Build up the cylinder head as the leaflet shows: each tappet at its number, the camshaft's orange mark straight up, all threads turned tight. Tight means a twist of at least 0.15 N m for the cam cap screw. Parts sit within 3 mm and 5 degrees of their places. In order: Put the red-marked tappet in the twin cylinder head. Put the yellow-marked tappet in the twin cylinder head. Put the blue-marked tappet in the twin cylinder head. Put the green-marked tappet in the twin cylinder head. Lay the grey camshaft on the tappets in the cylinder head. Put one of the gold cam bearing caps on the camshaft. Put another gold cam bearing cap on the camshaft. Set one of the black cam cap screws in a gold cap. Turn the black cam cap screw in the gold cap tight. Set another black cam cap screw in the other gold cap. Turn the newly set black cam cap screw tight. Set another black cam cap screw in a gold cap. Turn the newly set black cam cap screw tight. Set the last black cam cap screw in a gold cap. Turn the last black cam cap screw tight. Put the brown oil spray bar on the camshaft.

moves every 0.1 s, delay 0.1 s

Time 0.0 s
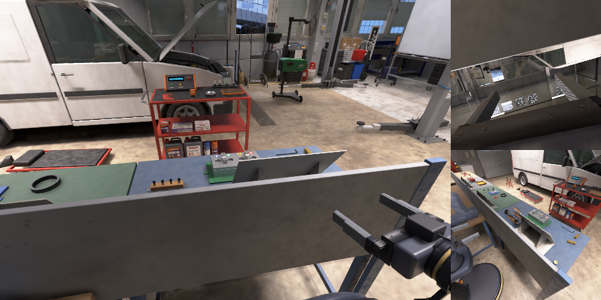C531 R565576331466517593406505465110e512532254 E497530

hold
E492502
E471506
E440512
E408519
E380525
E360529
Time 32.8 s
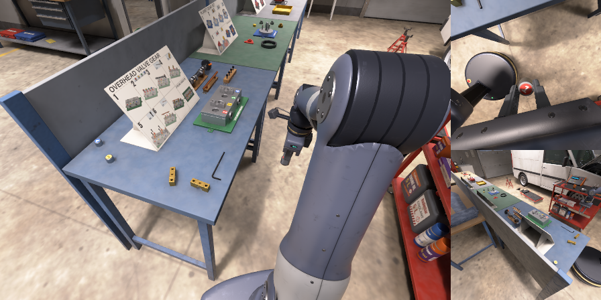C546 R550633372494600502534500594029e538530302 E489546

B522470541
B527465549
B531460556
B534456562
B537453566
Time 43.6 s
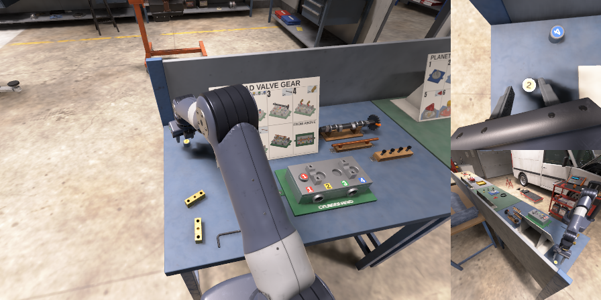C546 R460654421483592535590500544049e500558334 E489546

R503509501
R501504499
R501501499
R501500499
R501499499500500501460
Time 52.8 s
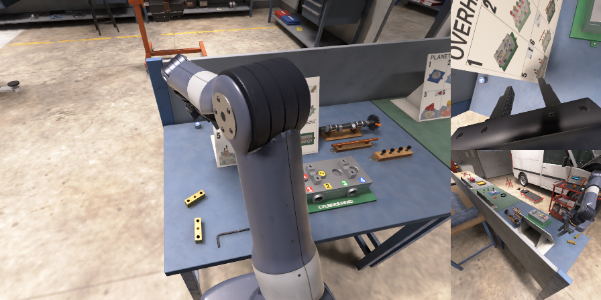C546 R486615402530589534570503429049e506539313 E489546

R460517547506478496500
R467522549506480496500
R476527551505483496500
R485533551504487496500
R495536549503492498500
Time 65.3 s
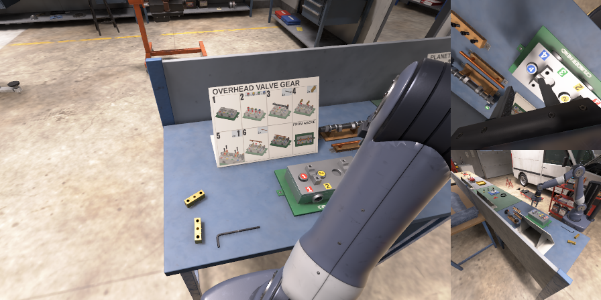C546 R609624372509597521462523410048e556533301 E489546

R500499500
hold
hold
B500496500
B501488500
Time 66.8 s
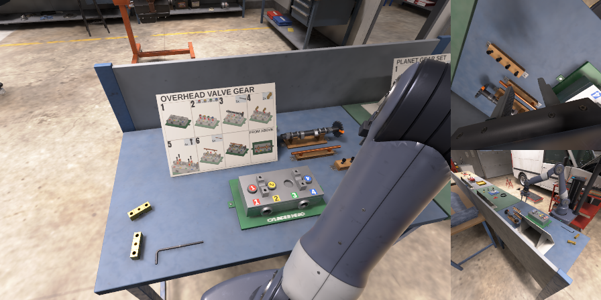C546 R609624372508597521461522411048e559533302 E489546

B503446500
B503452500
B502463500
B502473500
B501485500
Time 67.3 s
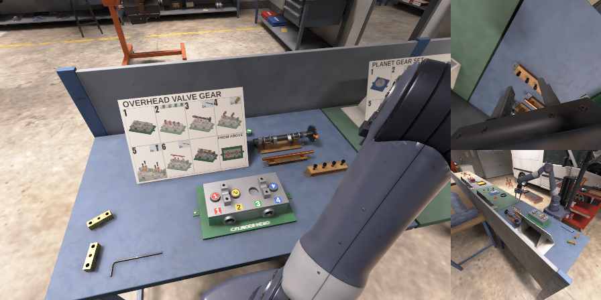C546 R609625372508597521461522411048e556533301 E489546

hold
hold
hold
hold
hold
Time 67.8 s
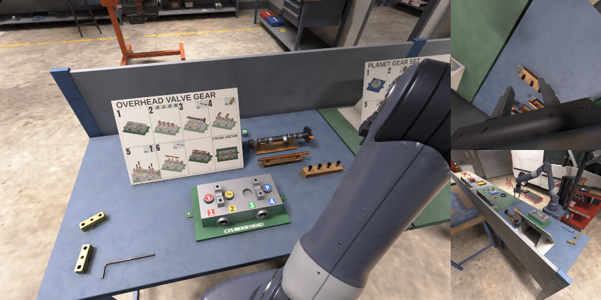C546 R609624372508597521461523411048e556533301 E489546

hold
R495499503
R488499507500501501500
R478499515501502503500
R469500522501503504500
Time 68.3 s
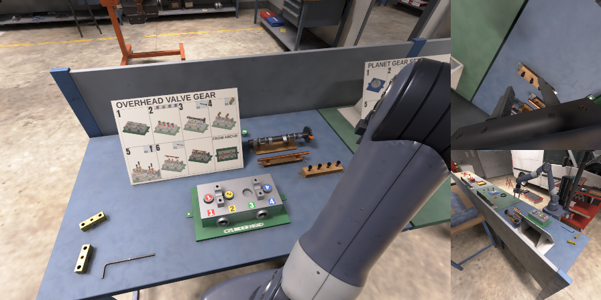C546 R604624376507597521459522411048e554533302 E489546

R459502528501504505500
R453503532501504506500
R451505534501505507500
R451507535501506507500
R449509535501506508500
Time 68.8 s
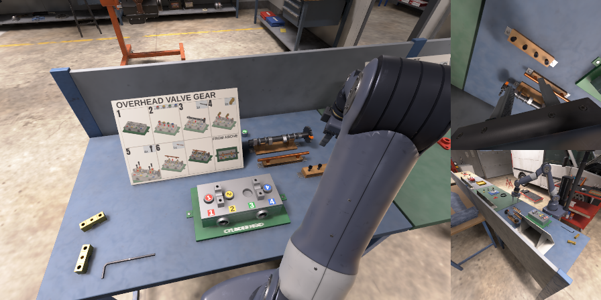C546 R583626392499597523451519415048e550535308 E489546

R450510534501506509500
R451511533501506509500
R450512534502506509500
R451513534502506509500
R453514533501506508500
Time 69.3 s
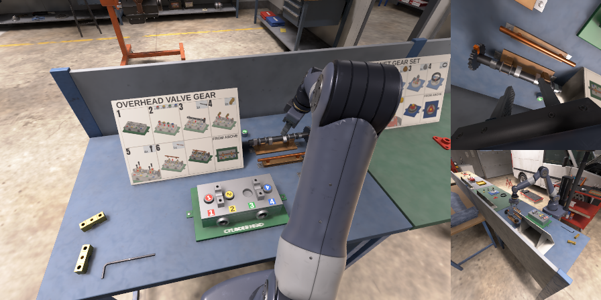C546 R556632411487596525439512422048e545541321 E489546

R453516533500506508500
R452517532500506508500
R453519531501505507500
R458520528501504506500
R465520523500503505500
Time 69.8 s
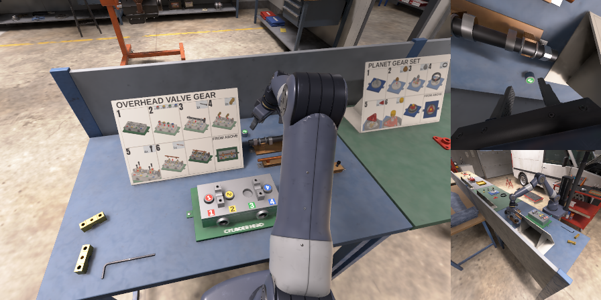C546 R531642429477594527430503429048e537552335 E489546

R474517517500502504500
R484512510
R493507504501501501500
R498503501
R500501499
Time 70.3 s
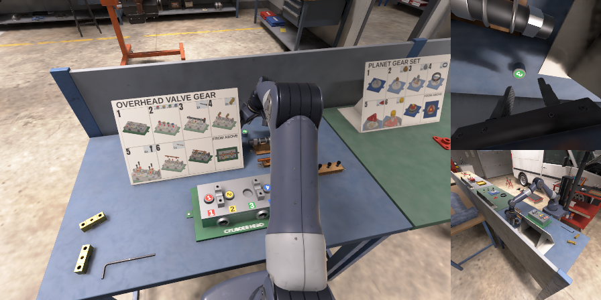C546 R521649436474592528427500431048e533561343 E489546

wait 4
R501499499
hold
hold
hold
R502501499
R503505500
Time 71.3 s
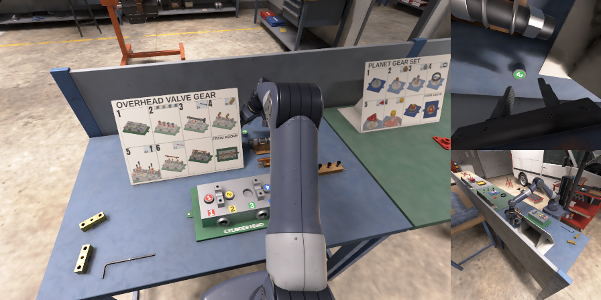C546 R521650436474592528427500431048e533561343 E489546

R504510501
R504514502
R504515501
R503514500
R502510499
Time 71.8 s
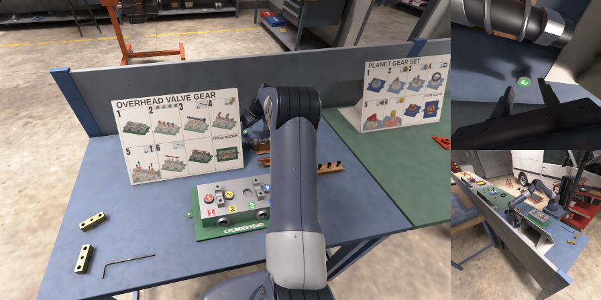C546 R523656436474592528427500431048e534564345 E489546

R501505499
hold
hold
R500499499500500500460
R500499499500500500460
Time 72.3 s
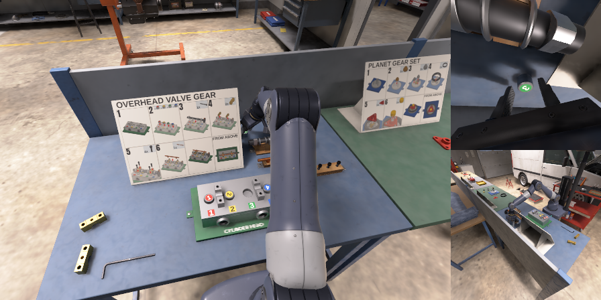C546 R523658436474592528427500431045e534565346 E489546

R500499500500500500460
R501499500501500500464
R501499499
hold
R500499499
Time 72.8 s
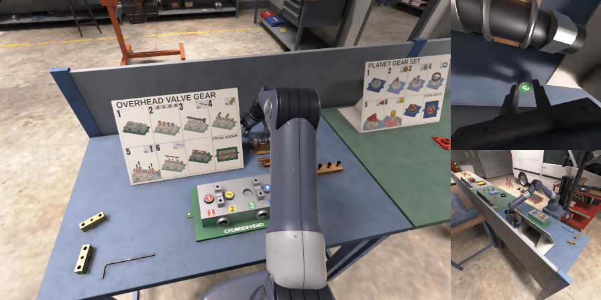C546 R523658436474592528427500431029e534565346 E489546

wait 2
R500495498
R502490497
R505481491500498500500
R508473484499495500500
R510464473499492499500
R509459462499489499500
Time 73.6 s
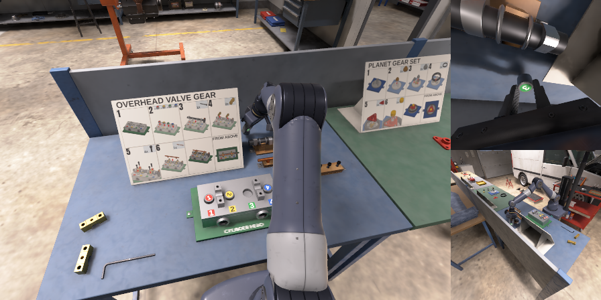C546 R525649431473592526431500428029e536556339 E489546

R505460453499486499500
R499463447499484499500
R492469443498483499500
R487474440498482499500
R483480438499481499500
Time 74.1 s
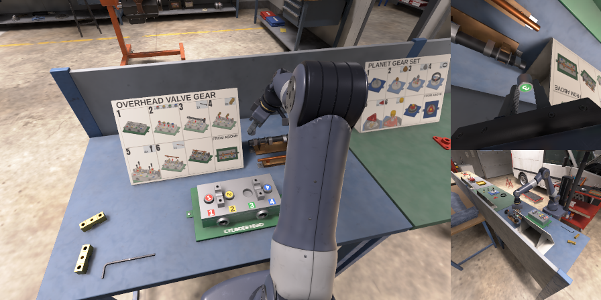C546 R525630405468593517453500412029e535537317 E489546

R482485436499481500500
R483492436499482501500
R486497435499483501500
R491503434499483501500
R497508438499485501500
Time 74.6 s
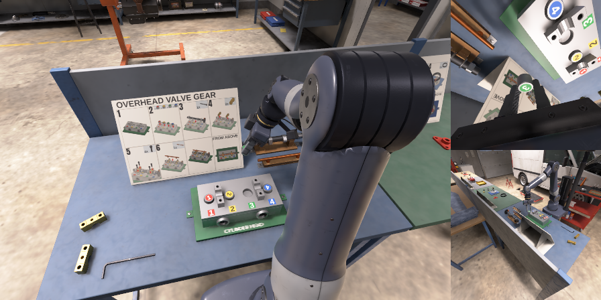C546 R516625371464593506484500401029e532527294 E489546

R502512445500488501500
R505513458500491501500
R505511474499495501500
R503507486499498501500
R502504494
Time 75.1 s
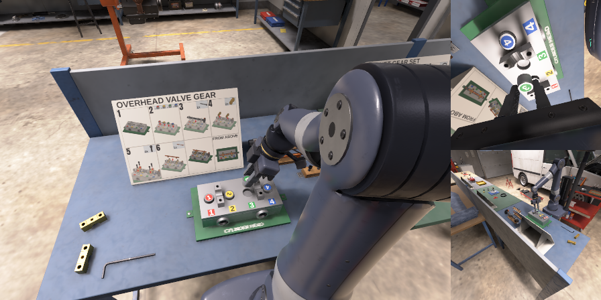C546 R517631349462592499501499400029e532525284 E489546

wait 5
R500500500
hold
R500500500
hold
hold
R501502501
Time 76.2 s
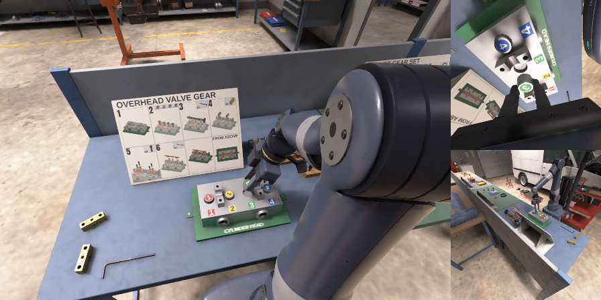C546 R517632348462592499501499400029e532525284 E489546

R501505501
R502510501
R502514501501500500500
R502515502
R502513502
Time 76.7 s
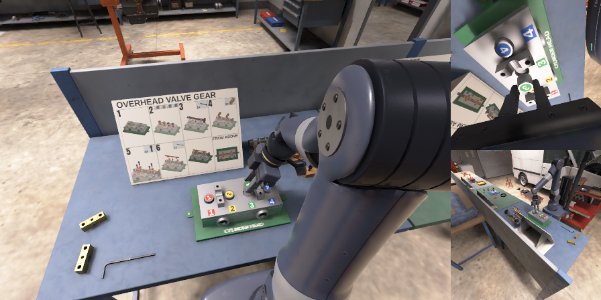C546 R517637348462592499502499400029e533526288 E489546

R501511500
R501510499
R501509499
R501508500
R501506500500500499500
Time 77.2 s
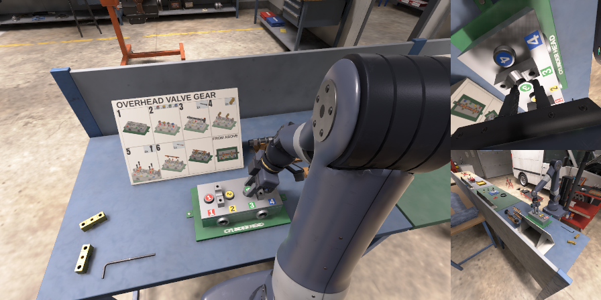C546 R518643349461592499502500400029e534527293 E489546

R500503500
hold
hold
R500500500
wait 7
R500500500500500500510
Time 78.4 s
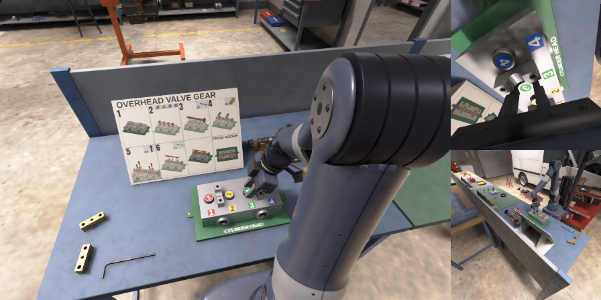C546 R518644349462593499502500400029e534527294 E489546

R500500500500500500507
hold
hold
R501499499
R501497499
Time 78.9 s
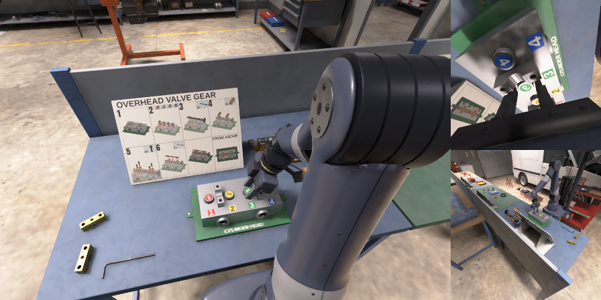C546 R518644349462593499502500400036e534527294 E489546

R501493500
R500485500
R501478501
R504473505502500500500
R508473511504500500500
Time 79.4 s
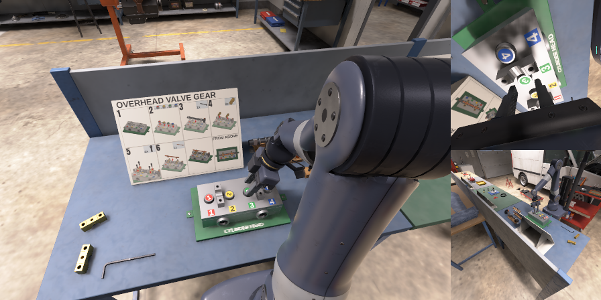C546 R518638349462593499502500400036e533526289 E489546

R515476522507500498500
R523482533511500497509
R530488543516500496500
R535494551520499494500
R538499555523500493500
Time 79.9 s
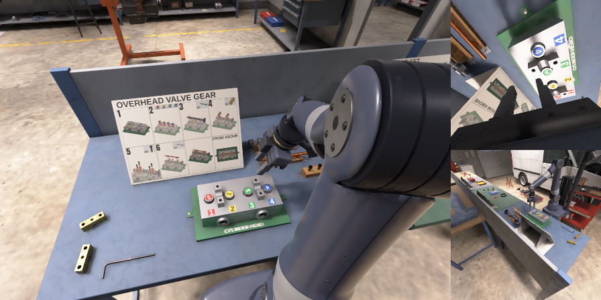C546 R530627366467593519502521402045e535526288 E489546

R538504554524500493500
R539509555525500492500
R538513554524501491500
R535518550522501492500
R533523546520501493500
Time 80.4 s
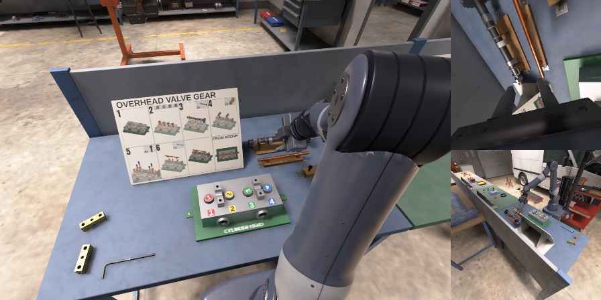C546 R549631395479580556509559419045e542531303 E489546

R527525538515501494500
R519522528511501495500
R511515517507501497500
R505510508
hold
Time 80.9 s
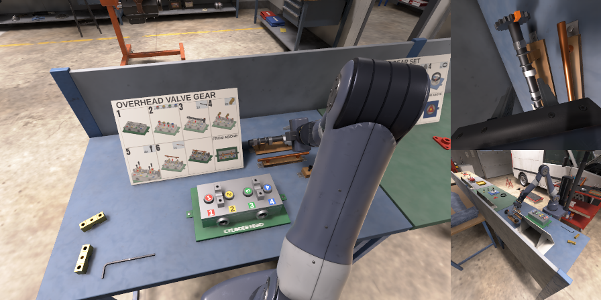C546 R560641411485568572513574434045e549539317 E489546

hold
hold
hold
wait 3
R500501501
R500503502
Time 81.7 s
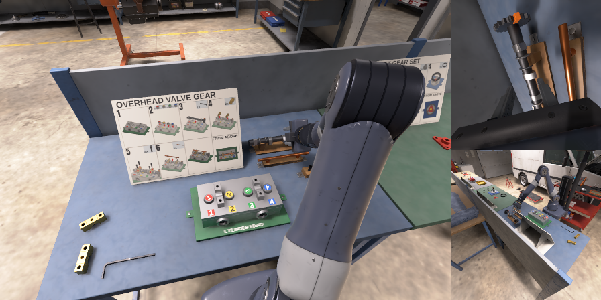C546 R560642412485567572513574434045e549539318 E489546

R501507505
R501510507
R500512509
R500512509
R499512509
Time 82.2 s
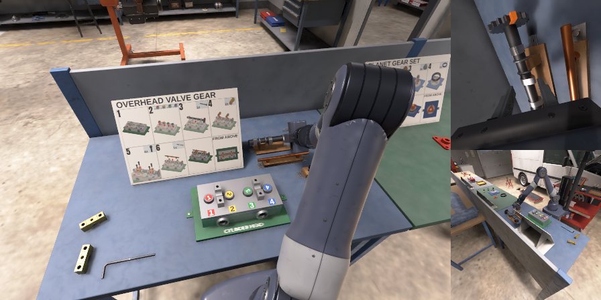C546 R560647415485567572513574434045e550544323 E489546

R499511508
R499509507
R499507505
R499505504
R499502502
